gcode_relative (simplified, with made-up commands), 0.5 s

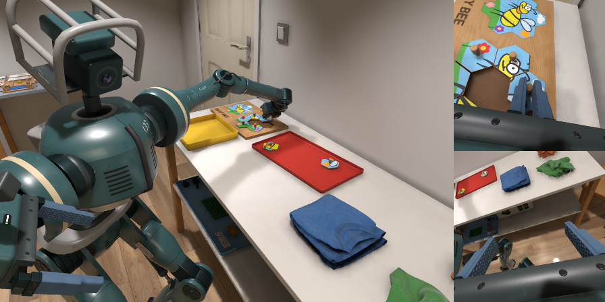R 302 -291 1080, 45 63 -63, 77 -63 -9, 110. L 170 848 797, -54 48 -69, 67 75 0, 11. Base. Camera 618 -479 1409, -39 77 -50, 90 44 -3

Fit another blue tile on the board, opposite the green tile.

T2 G91 G1 X0.0 Y0.0 Z0.0 A0.0 B0.0 C0.0 S22.8
